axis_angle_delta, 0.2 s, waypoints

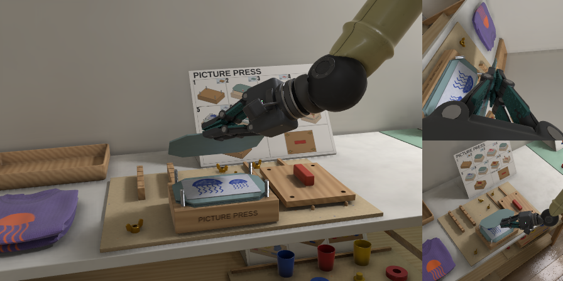R 675 124 203, 68 62 -40, 54 -5 84, 2. Base. Camera -13 318 376, 93 -25 -26, -26 -96 -4

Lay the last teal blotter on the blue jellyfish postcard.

position: -0.4 -0.1 -1.3; rotation: -0.21 -0.89 -0.41 1.2; gripper: 0.0
base: 0.0 0.0 0.0
